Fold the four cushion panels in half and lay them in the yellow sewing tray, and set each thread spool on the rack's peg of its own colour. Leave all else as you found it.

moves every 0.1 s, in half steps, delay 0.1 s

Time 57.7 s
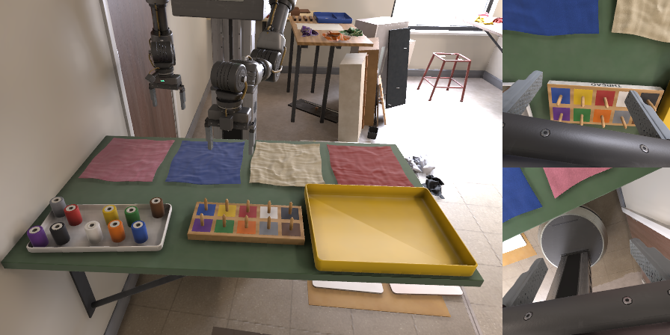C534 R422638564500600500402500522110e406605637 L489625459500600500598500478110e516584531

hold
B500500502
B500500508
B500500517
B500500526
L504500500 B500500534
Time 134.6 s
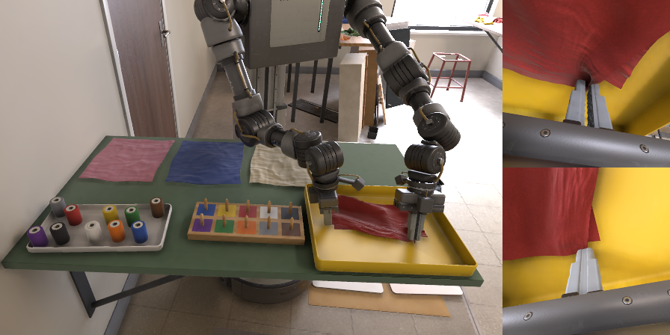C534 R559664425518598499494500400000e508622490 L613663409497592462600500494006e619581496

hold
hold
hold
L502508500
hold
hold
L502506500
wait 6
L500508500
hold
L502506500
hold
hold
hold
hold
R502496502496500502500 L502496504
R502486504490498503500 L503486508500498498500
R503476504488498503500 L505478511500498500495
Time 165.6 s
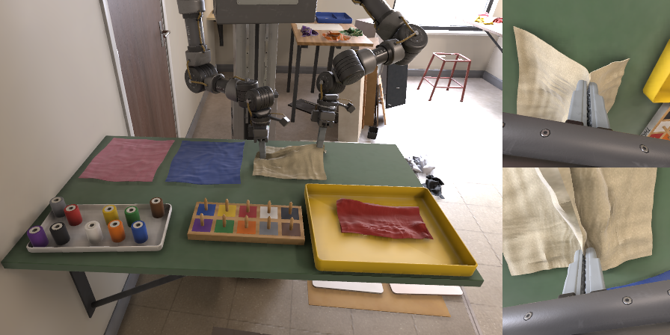C534 R515659506507599490491491401002e457607565 L564645502490597477491476403002e630566531

R498458498484500500500 L502468484486500500500
R499458494482500502500 L500468480486500500500
R499458492482500500500 L501470478486500500500
R499458488482500500500 L501470476486500502500
R500458484482500500500 L501472476486500502500
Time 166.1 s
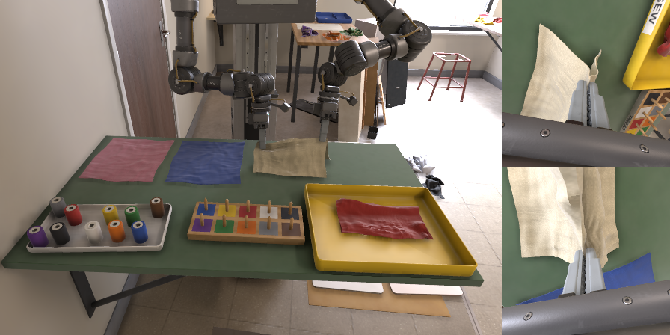C534 R515648505507597475491475404002e444605553 L564637497490593466491465407002e632564531

R501456478482500502500 L503472476488500503500
R501456476482500502500 L503472476488500501500
R501460474484498500500 L503472474490500501500
R499462472484498500500 L503474472490500501500
R501464472486500500500 L503474472492500501500
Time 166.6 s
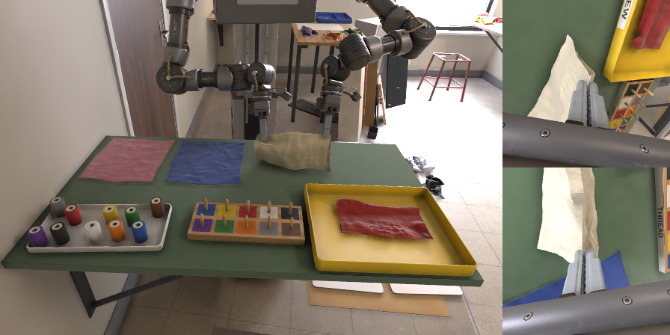C534 R515638499506592460491461408002e437599535 L565630491489589457492456411002e635561532

R502464468488500501500 L504476470492500501500
R502466464490500501500 L504476468492500501500
R505468458488500501500 L506478464492500501500
R505470456488500499500 L504478464492500501500
R505472454490498499500 L504480464492500499500
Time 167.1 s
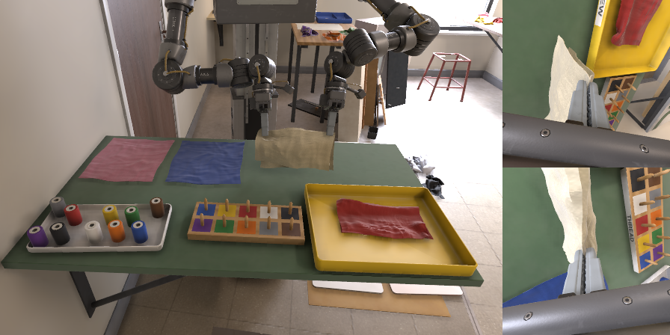C534 R516629490506587451491451413002e437593524 L566625483488586451492450414002e636558531

R505476458492498499500 L504482470494500499500
R507480463492500501500 L503486474494500501500e502488496
R503486472494500501500 L502490480
R502490480496500500500 L502492486496500502500
R501496490496500500500 L501496494
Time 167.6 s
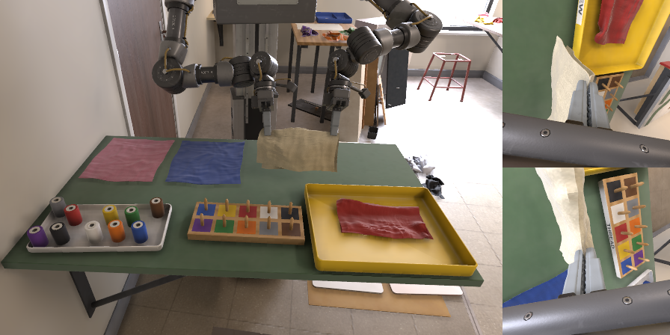C534 R517624481506584446492446416002e438591520 L567621476488584447492446416002e637556530

R500498496
hold
hold
hold
hold
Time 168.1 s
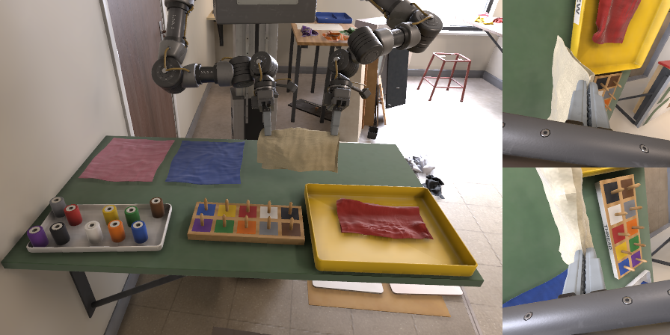C534 R517624480507583445492445417002e438590519 L567621475487584446492445417002e637556530

hold
hold
hold
hold
B506500502
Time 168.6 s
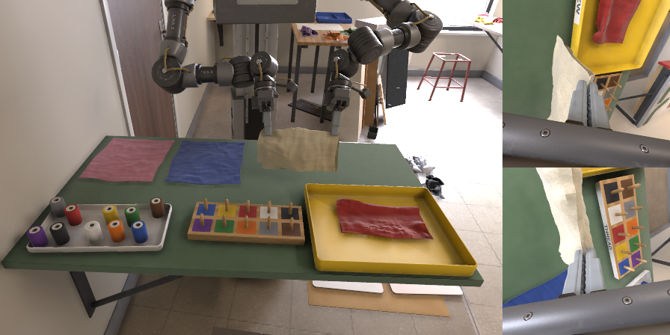C534 R517624480507583445492445417002e438590519 L567621475487584446492445417002e637556530

R500500500500500500500 B518500508
B533501516
B545501523
R505504489 L505506489 B554501525
B556501525
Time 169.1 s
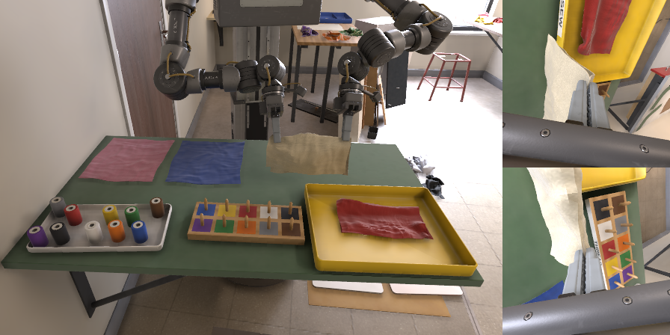C534 R525624465509583445496445417002e443590504 L575620463490583446496445416002e642556522

B552501525
B541501520
B527501513
R495496509 B512500505
L495494509
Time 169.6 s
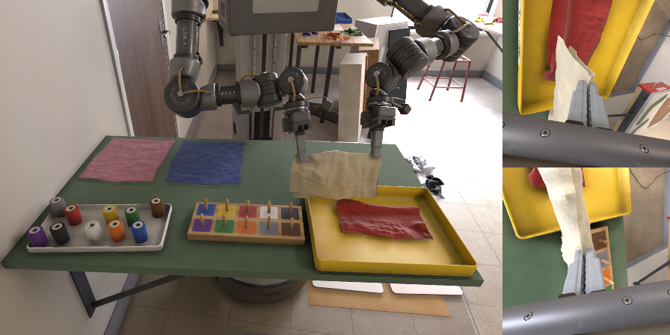C534 R540624443513583446502446416002e456591475 L590621445494584446502446416002e652556509

hold
hold
hold
hold
hold
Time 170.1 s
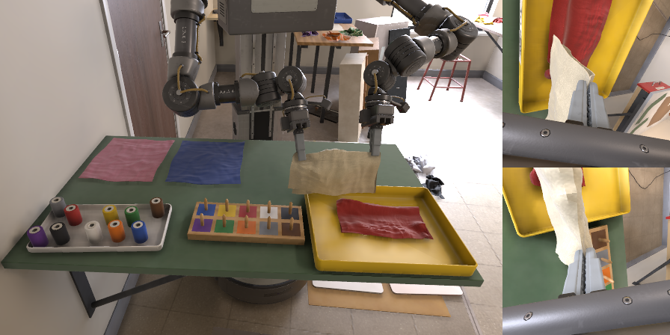C534 R539624444513583446502445416002e456590474 L589621446494584445502445416002e652556508

R500498502
hold
hold
hold
hold
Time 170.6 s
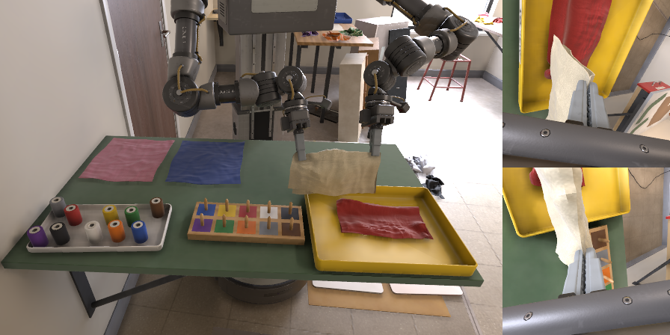C534 R539624444513583446502445416002e456590474 L589620446494583445502445416002e652556508

hold
R506498497 L506498497
R515498494 L515498492
R528498487 L528498483
R537496480500502500500 L537500476500502500500
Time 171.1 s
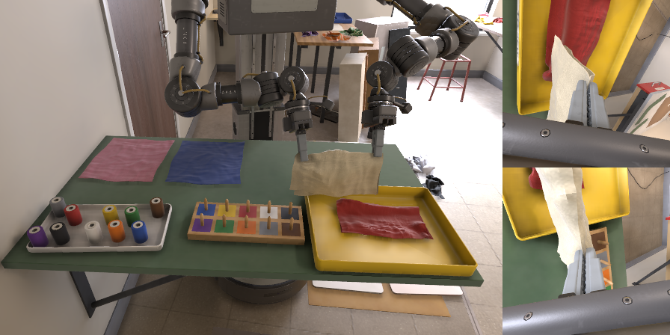C534 R541624443513583446502445416002e457591474 L591620444494584445502445416002e653555508

R546496471 L544500469
R550496468 L549498464500502500500
R549496464500502500500 L549498458500502500500
R545496461 L546498455
R539498458498502500500 L540498454498502500500
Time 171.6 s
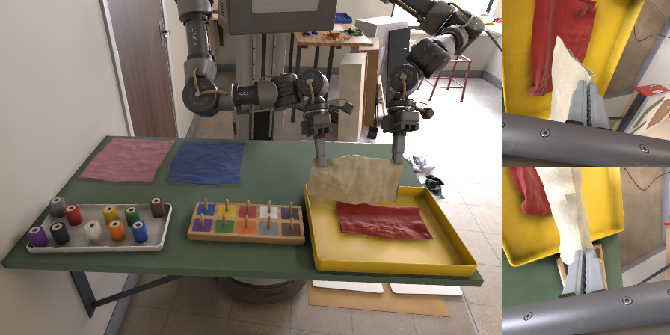C534 R553623436512584446500446416002e469591475 L602620436493584446500446416002e657552511

R535500458 L536498454498502500500
R529500457500502500500 L530500453
R526500455 L522500450500502500500
R520500452498502498500 L518502448
R516504452 L517504446498502500500
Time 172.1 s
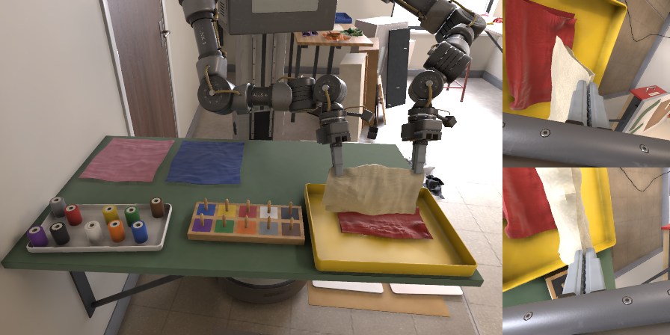C534 R561623424511584446499446416002e481590476 L610621423492584446499446416002e656550509

R514506449498502500500 L517508446498502500500
R515510445 L515510443498502500500e474494467
R515512443498502500500 L513514441498502500500
R513516443498502500500 L511514439498502500500
R509516443498502500500 L507516438498502500500
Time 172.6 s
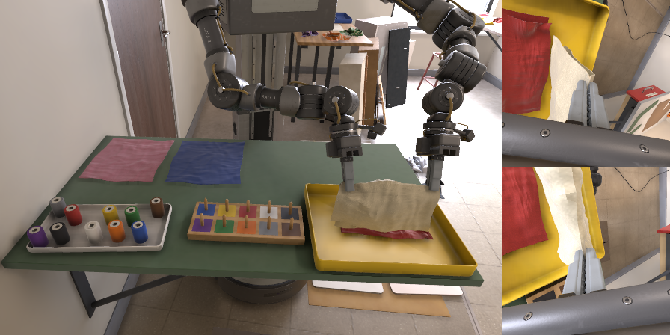C534 R565626411510583445497445416002e488587475 L614623409491583445497445416002e650549501

R505516442498502500500 L505516440
R502514448498502500500 L502516446
R499512456 L500512452498502500500
R500510468 L498508466
R499506476 L499506476
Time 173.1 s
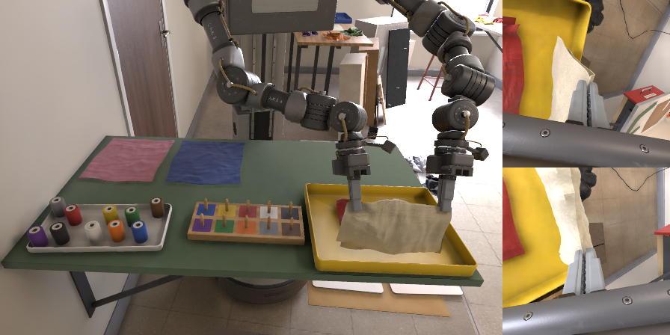C534 R566630398509583444496444417002e495582472 L615627395490583445496444417002e639550491

R499504488
R498500496498502500500 L500500496
hold
hold
hold
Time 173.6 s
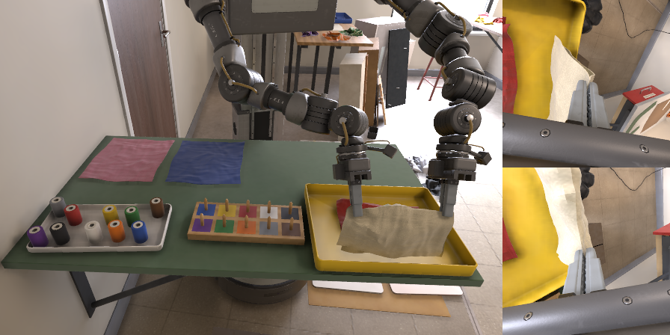C534 R565630395509582444495444417002e497580471 L615628393490583445496444417002e635550489

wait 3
R500504500 L500504500
R500508500 L500510500
R502514502 L498516502
R500516504 L498520504
R499520506 L499522506
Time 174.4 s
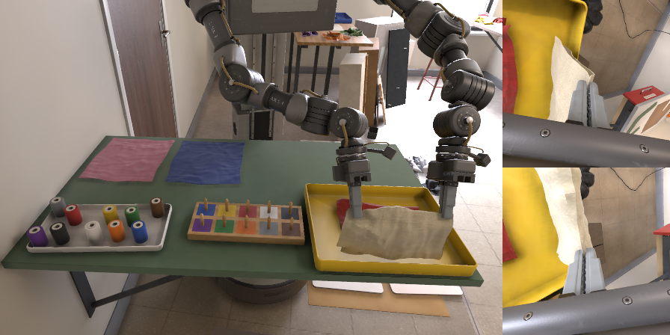C534 R566632395509582444495444417002e497580471 L615630393490583445496444417002e634550489

R499522506 L501522506498500498500
R501522510 L501520512
R500518516 L500520518
R499514522 L503514527
R501512528 L502512532
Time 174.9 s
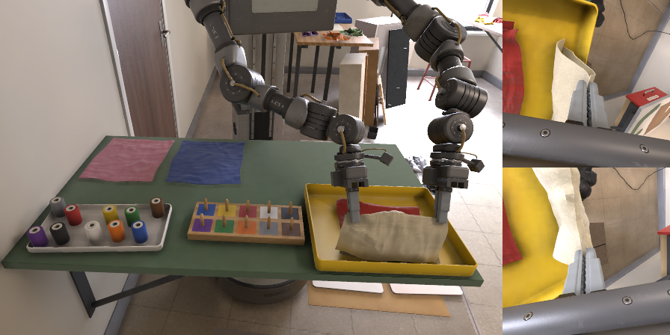C534 R566637398509582444495444417002e497581472 L615635395491583445495444417002e634554491

R502510532 L504510537
R502510536 L501514538
R502512534 L502514534
R501514528502500500500 L500516530502500500500
R501518526 L501520528
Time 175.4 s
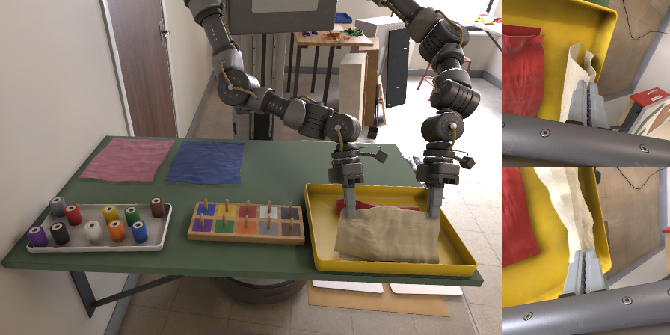C534 R566640406509582444495444417002e495585476 L616638404491583444495444417002e641557498

R501520526 L503522529
R501520528 L501522528
R501518526 L501522528
R501520526502500500500 L501522526502500500500
R501522526 L503524527
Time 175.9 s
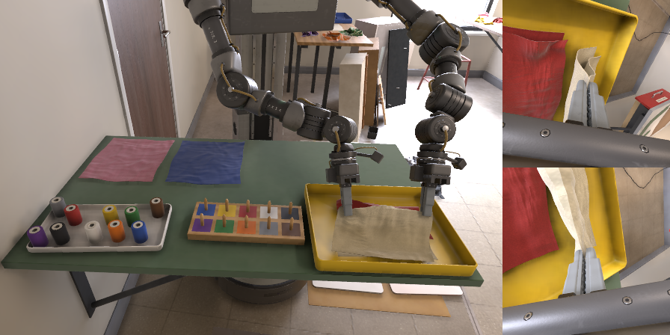C534 R566645412509583445495445417002e494588479 L616644411491583445495445417002e644560502

R501522524 L501524526
R501522524 L501524526
R503520525 L501524526e508508515
R501522524 L501524526
R501522522 L501522524
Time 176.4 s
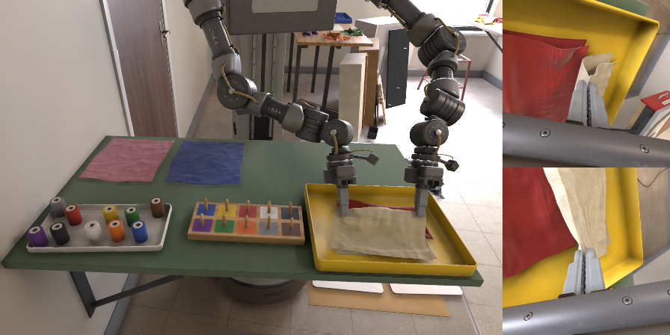C534 R567650419509583445496446416002e494590482 L616650418491584446495446416002e646563507

R501522522 L501524524
R502520520 L501524522
R500518518 L502522520
R500516516 L500516514
R501514512 L501514512
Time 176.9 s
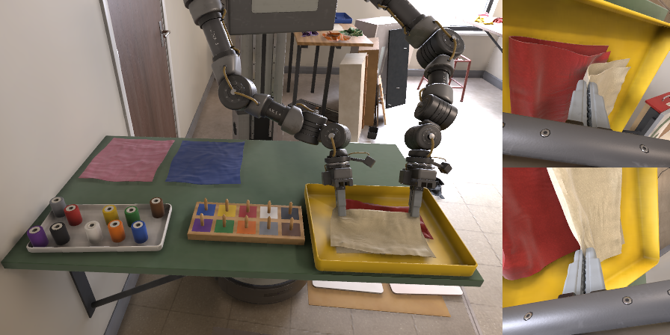C534 R567656424509583445496446416002e494591485 L617656423491584446495446416002e647566510

R501510508 L501512510
R499508506 L501508508
L500504504
hold
hold
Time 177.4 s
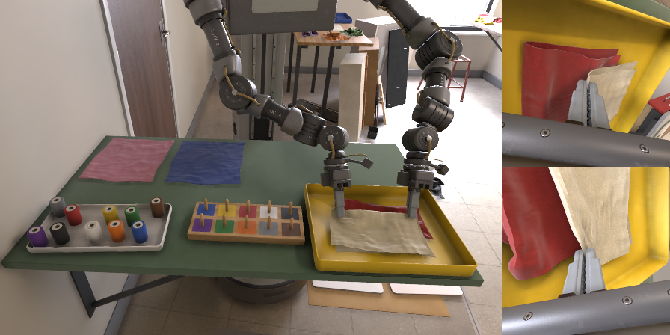C534 R567658426509583445496446416002e494592486 L617658426491584446495446416002e647567512

hold
R500498502500500500510 L500498502500500500510
R500498504500500500511 L500496504500500500512
R500498504
R500498504500500500509 L500496504500500500507
R500496504 L500498504
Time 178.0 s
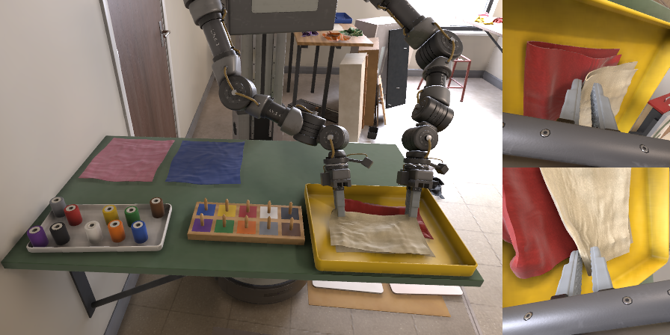C534 R567658427509583446496446416013e494592486 L617658426491584446495446416014e647567512

R500496504 L500498504
hold
R502500502
hold
hold
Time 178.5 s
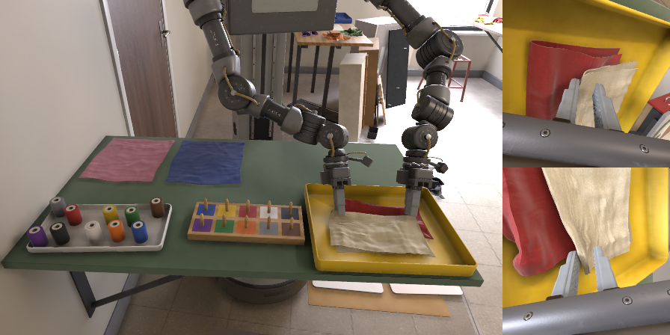C534 R567657427509583446496446416020e494592486 L617658427491584446495446416020e648567513

hold
R499494508 L501494510
R500486518 L502486520
R500478530 L502478531
R502472536 L502472536
R502466536502498498500 L502466536502500500500
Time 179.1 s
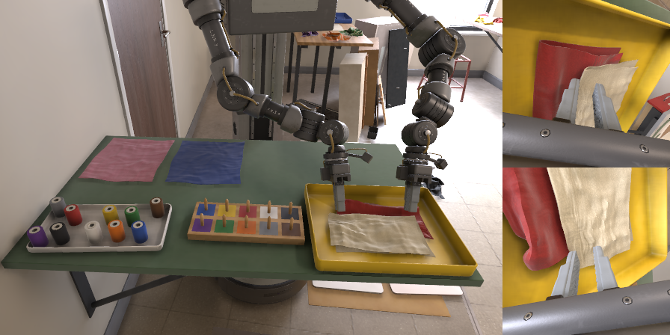C534 R567655430509583446495446416020e492593487 L617655430491584446495446416020e651565516

R500462532506498497512 L500462532506502503513
R501458526509498495500 L499458526510502503500
R499456522511498495524 L501456522510502503524
R502452520511498495500 L502452520510502501500
R500452518509498495506 L502452518512502501516
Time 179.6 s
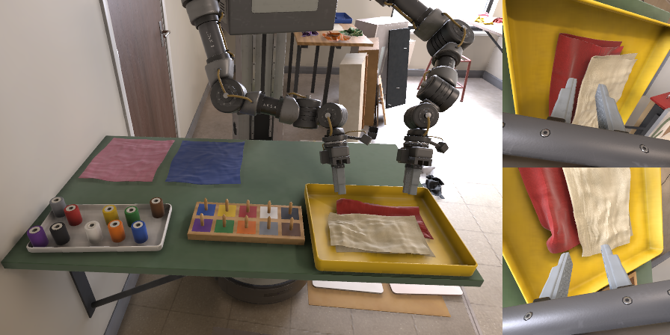C534 R568645438512586450495450413044e487595487 L617646438489586451495450414034e658560520

R501460512506498497500 L501456512
R499470506506498497500 L501468506506500503500
R500482502 L500484502
L500494500504500500500
hold
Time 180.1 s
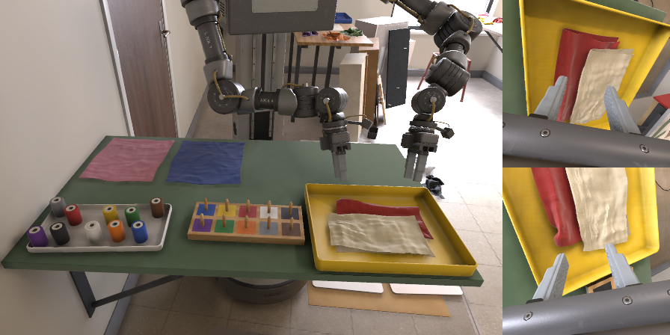C534 R568636441516588456495456410050e486596488 L618637441487589456495455411050e662554520

hold
hold
B496500500
B483500500
B468500500
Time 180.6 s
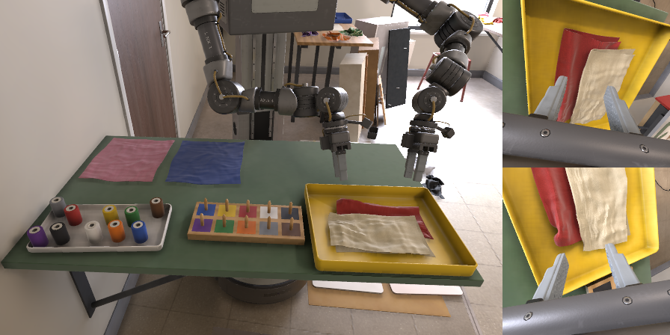C534 R568636441516588456495456410050e486595488 L618637441487590457495456410050e661554520

B456500500
B454500500
L495494507498500500500 B459500500
B472500500
L503508488 B488500499
